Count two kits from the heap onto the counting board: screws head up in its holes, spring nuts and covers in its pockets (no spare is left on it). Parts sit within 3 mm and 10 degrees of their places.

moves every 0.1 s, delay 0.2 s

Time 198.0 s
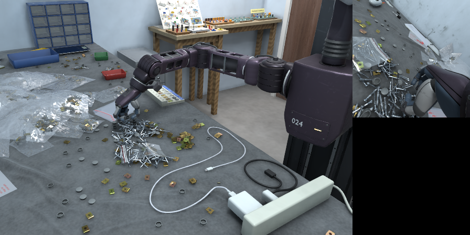C526 R455613465501600501411501454013t514521591i514557592m506537562r492534555l482533550e523572527

R486499438500496501500
R488499438500497501500e473498453
R490499438500497500500e476497451
R491499437500497501500e478497448
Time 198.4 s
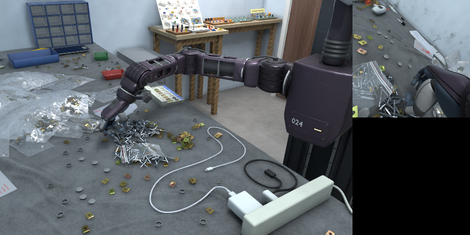C526 R449613441501600501413501450013t514521591i514557592m506537562r492534555l482533550e510573510

R493500438500497501500e483500447
R494499437499497501500e486500445
R496499438499497500500e490500443
R498499439500496501500e495500443
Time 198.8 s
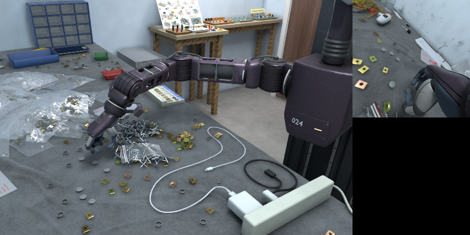C526 R446613420501600501415501447013t514521591i514557592m506537562r492534555l482533550e503572489

R500499440500496501500e498500441
R501500447500497501500e502501447
R501501457500497501500e504502456
R501504470500497501500e504502468
